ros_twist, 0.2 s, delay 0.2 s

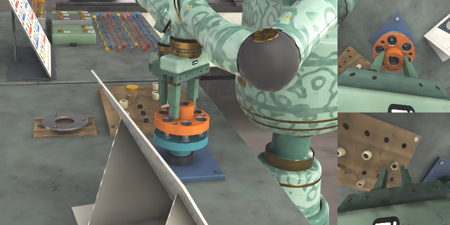R 317 -56 46, 0 0 -100, -52 85 0, 34. L 330 161 113, 1 -2 -100, 76 65 -1, 48. Base. Camera 565 1196 515, -18 -91 -36, -98 18 4

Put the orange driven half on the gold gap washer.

right_twist: {linear: {x: 0.000, y: 0.000, z: 0.000}, angular: {x: 0.00, y: 0.00, z: 0.00}}
right_gripper: {position: 0.034}
left_twist: {linear: {x: -0.004, y: 0.002, z: -0.023}, angular: {x: 0.00, y: 0.00, z: 0.00}}
left_gripper: {position: 0.038}
cmd_vel: {linear: {x: 0.000, y: 0.000}, angular: {z: 0.00}}
